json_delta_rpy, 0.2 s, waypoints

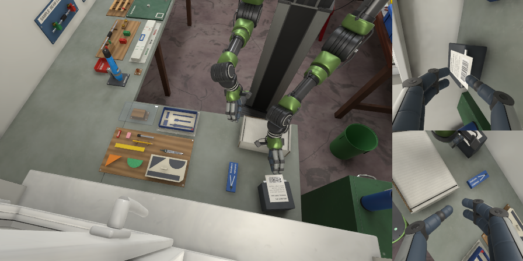R 513 -121 161, 49 36 -80, 87 -30 39, 16, tips 0 -17 145, 12 16 146, -12 17 147. L 668 110 112, 81 37 -45, -41 -19 -89, 28, tips 0 23 146, 12 -22 147, -12 -22 147. Base. Camera 1027 -81 974, -42 -20 -89, -39 92 -3

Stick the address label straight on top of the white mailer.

{"right": {"position": {"x": 1.0, "y": -0.3, "z": -0.7}, "thumb": {"thumb_x": 0.0, "thumb_y": 1.1, "thumb_z": -0.1}, "index": {"index_x": 0.0, "index_y": 0.1, "index_z": 0.0}, "middle": {"middle_x": 0.0, "middle_y": -0.3, "middle_z": 0.0}}, "left": {"position": {"x": 11.7, "y": 4.4, "z": -30.0}, "rotation": {"roll": 0.0, "pitch": 0.3, "yaw": -0.2}, "thumb": {"thumb_x": 0.0, "thumb_y": 0.4, "thumb_z": -1.0}, "index": {"index_x": 0.0, "index_y": -0.4, "index_z": -0.8}, "middle": {"middle_x": 0.0, "middle_y": 0.0, "middle_z": -0.8}}, "base": {"forward": 0.0, "left": -0.2, "turn_left": 0.0}}
